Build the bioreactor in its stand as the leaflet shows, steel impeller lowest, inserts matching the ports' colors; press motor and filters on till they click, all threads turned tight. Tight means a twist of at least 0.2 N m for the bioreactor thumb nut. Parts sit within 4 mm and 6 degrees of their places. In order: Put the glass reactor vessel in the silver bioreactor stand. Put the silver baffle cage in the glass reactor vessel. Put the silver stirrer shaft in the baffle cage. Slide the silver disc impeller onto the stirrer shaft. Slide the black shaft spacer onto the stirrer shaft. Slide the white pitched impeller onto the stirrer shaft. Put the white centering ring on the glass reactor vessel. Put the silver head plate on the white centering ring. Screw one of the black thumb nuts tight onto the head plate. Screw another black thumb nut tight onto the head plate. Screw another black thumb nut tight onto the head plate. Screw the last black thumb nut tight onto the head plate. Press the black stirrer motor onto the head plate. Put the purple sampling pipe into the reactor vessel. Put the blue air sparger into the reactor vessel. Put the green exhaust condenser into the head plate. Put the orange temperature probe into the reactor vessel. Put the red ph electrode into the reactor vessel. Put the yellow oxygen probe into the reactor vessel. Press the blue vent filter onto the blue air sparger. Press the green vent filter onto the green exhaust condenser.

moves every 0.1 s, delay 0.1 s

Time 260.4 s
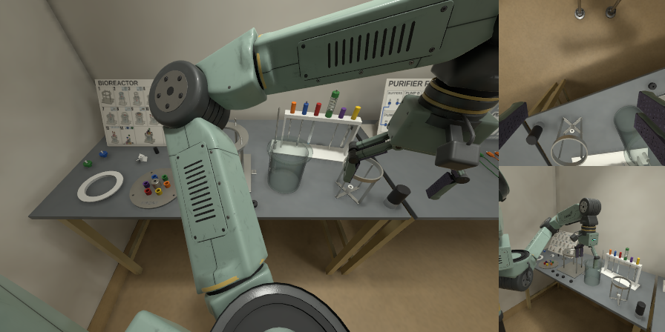C544 R563563305500600500407500536120e479533320 E522545

hold
B502501505
B506505517
B511510532
B515515547
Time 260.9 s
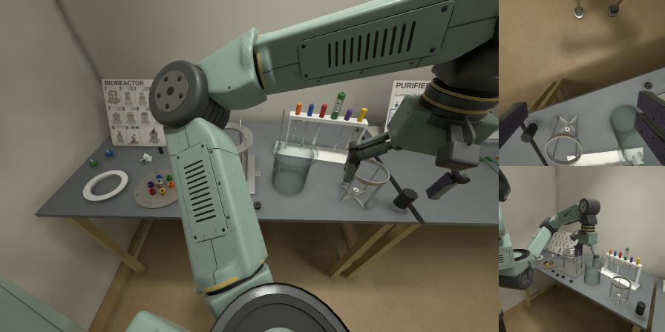C544 R562563305500600500407500536120e481533320 E522545

B519519559
B521520564
B521521565
B520520563
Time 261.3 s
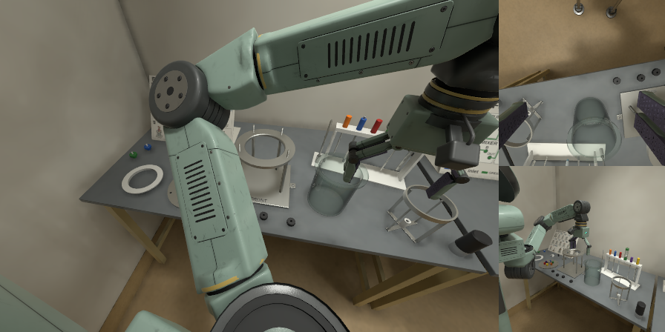C544 R562563305500600500407500536120e483533319 E522545

B518517554
B514513543
B509509529
B504504513
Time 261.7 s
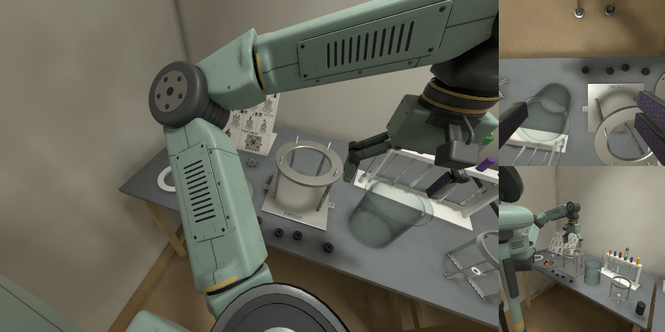C544 R563563305500600500407500536120e481533319 E522545

hold
hold
hold
hold
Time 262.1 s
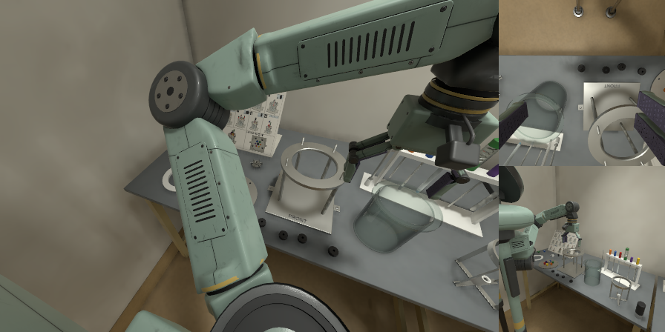C544 R563563305500600500407500536120e479533320 E522545

R504502502
R510505503500501500460
R517509506500502500460
R525513509500503500460
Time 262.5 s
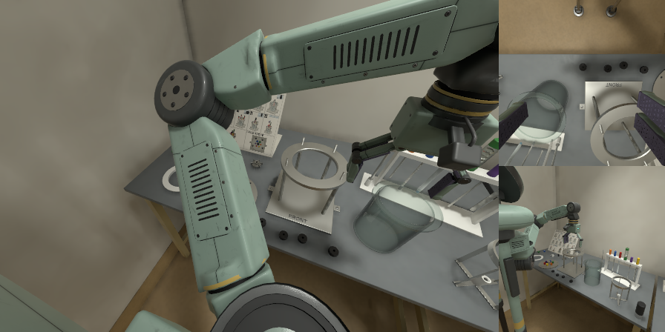C544 R566564306500600500407500537119e481533321 E522545

R533517513500503500460
R539520515500503499460
R541522515500504499460
R542524515501504499465
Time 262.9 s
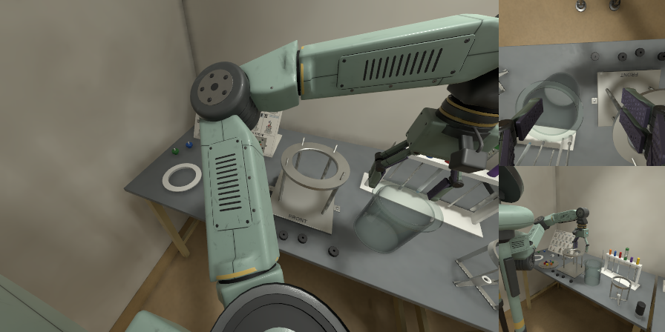C544 R580572312500600499409500541088e493535325 E522545

R540526515501504499500
R539527514501504499500
R531526512501504499500
R522524509500503499500
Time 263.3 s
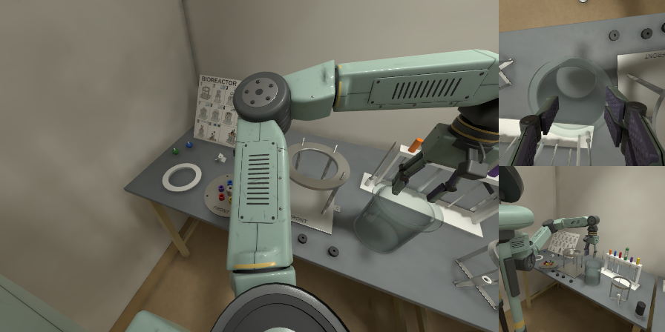C544 R597583318499600500412500547058e508540329 E522545

R513519505500502499500e510506502
R506513502
R502506500
hold
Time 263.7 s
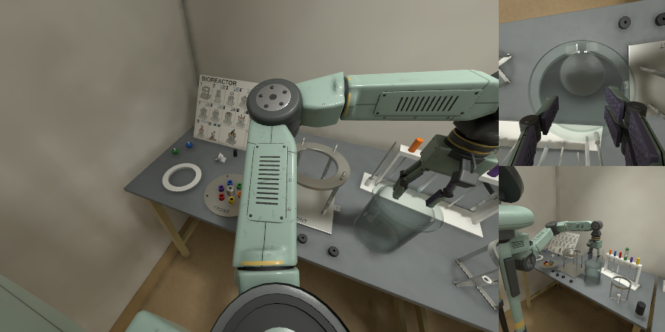C544 R602590320500600500413500549058e513543330 E522545

hold
hold
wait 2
R501503500
R501507500
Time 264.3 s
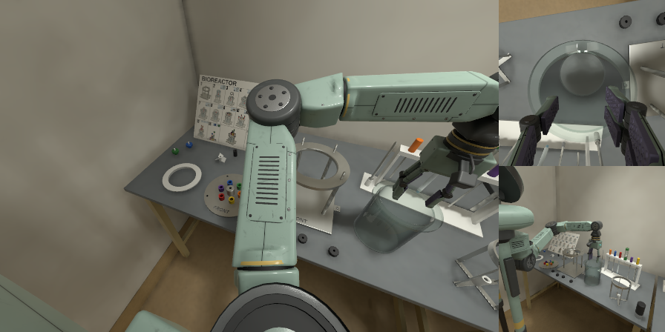C544 R602591320500600500413500549058e513543331 E522545

R500514501
R500521501
R501525500
R500528500
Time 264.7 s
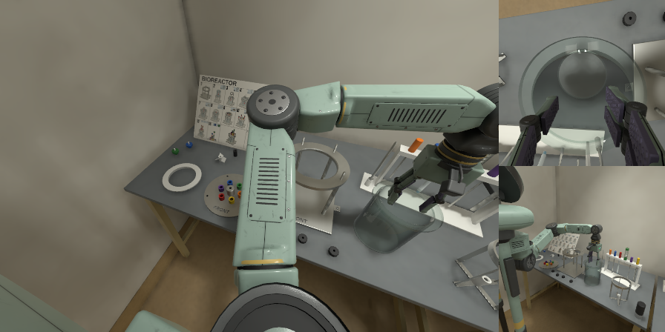C544 R602597320500600500413500549058e513546332 E522545

R500528500
R500526500
R500521499
R500515500500501500511
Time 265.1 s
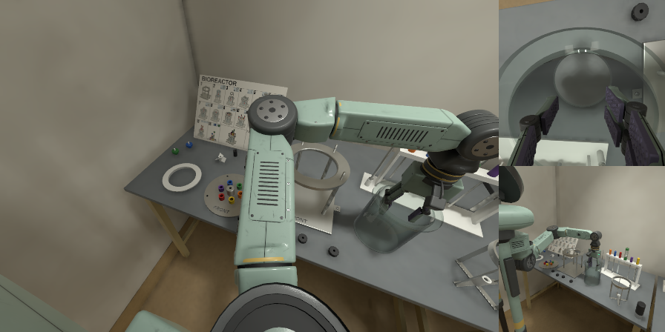C544 R602610320500600500413500549058e513551333 E522545

R500510500
R500506500500500500534
R500504500
R500502500
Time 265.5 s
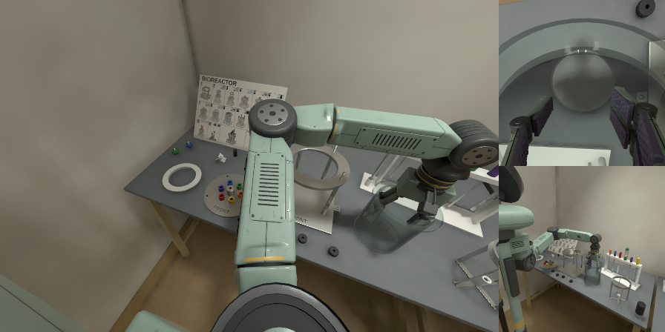C544 R602614320500600500413500550075e513554334 E522545

R500501500
hold
hold
hold
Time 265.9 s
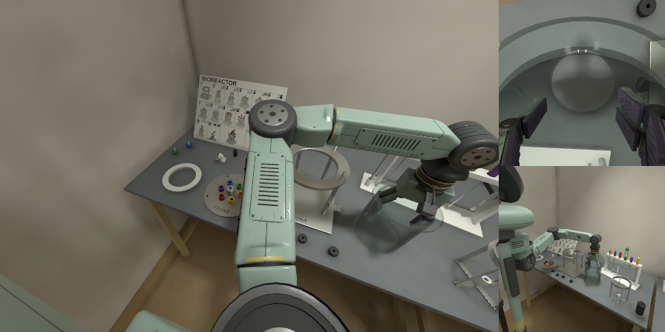C544 R602614320500600500413500550085e513554334 E522545

hold
hold
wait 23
R500494500
R499487501
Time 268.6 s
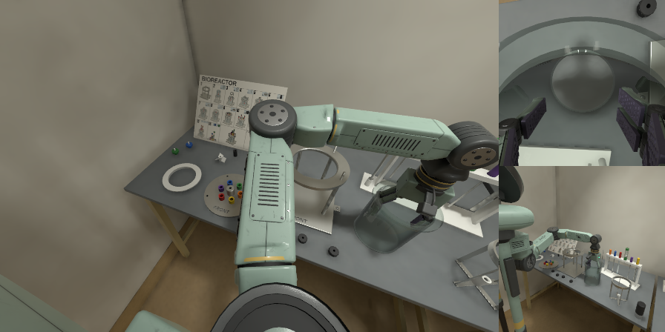C544 R602614320500600500413500550087e513554334 E522545

R499474503
R498463507501500500500
R497455513
R495452519
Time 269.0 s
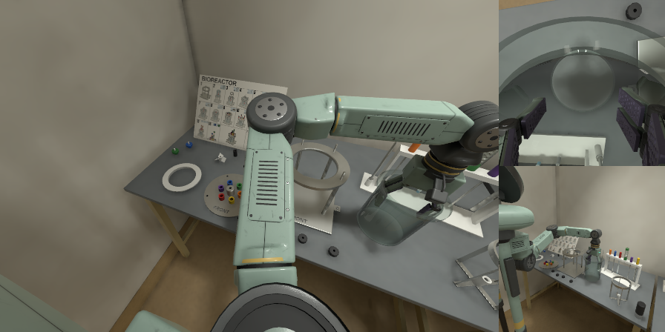C544 R602603322500600500413500550087e512550333 E522545

R493449523500501500500
R492450523
R490450521
R487450518
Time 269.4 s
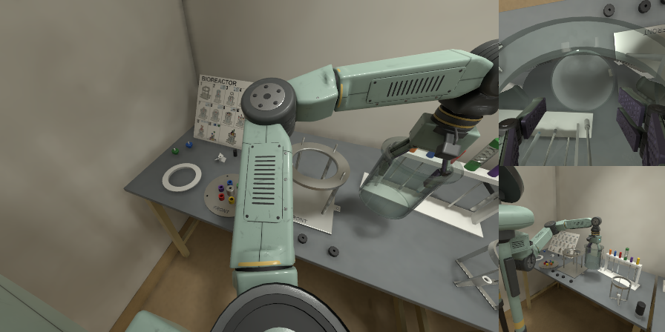C544 R598582332500600499414500551087e511543330 E522545

R481449513
R475453508
R467460508501501499500
R460466510e469487491
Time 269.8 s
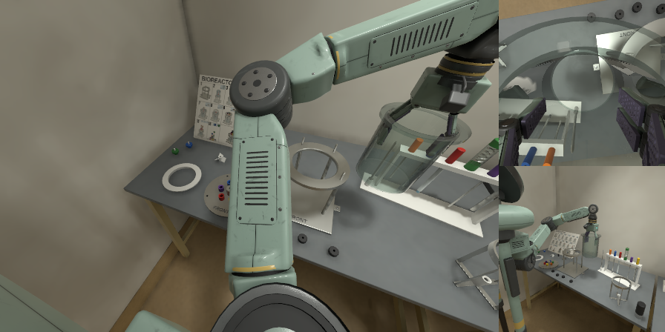C544 R589562337500600500414500551087e507535327 E522545

R455477514501500498500
R453486517501500498500
R451495522
R453499524500500501500
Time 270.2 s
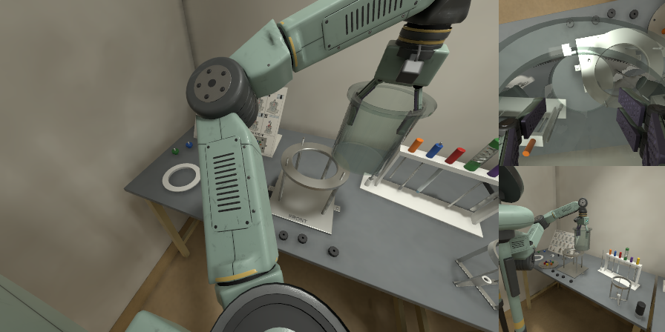C544 R569554344503600501415502552087e492533324 E522545

R459503521499500502500
R466505518499500503500e480504495
R478506512e487501496
R488505506e492502498
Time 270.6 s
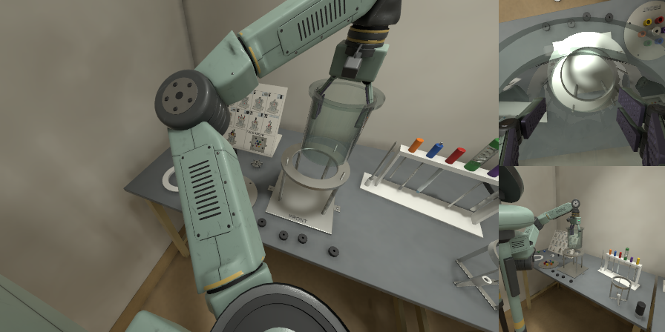C544 R553556353500600500415500552087e479537322 E522545

R496502502
hold
hold
hold
hold
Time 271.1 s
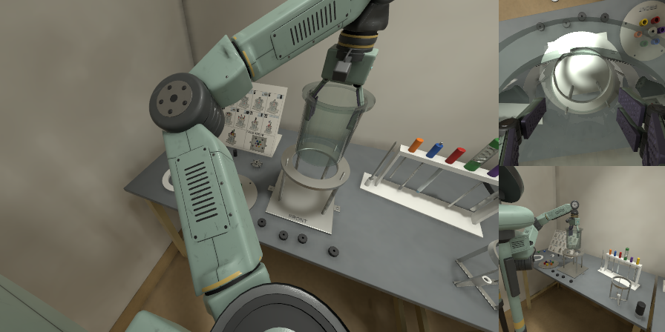C544 R551558354500600500415500552087e477538322 E522545

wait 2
R500502499
R499507499
R499513499
R500516498
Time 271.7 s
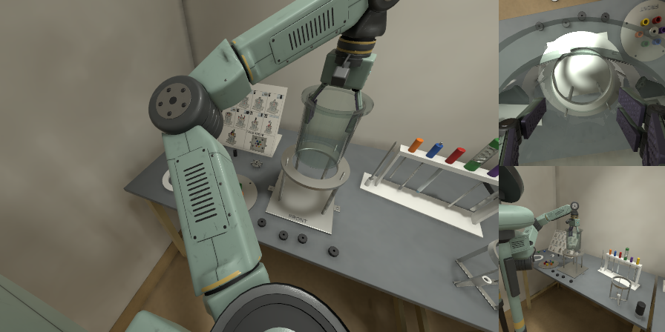C544 R551560353500600500415500552087e476539322 E522545

R500514498
R500510499
R500507500
R500507500
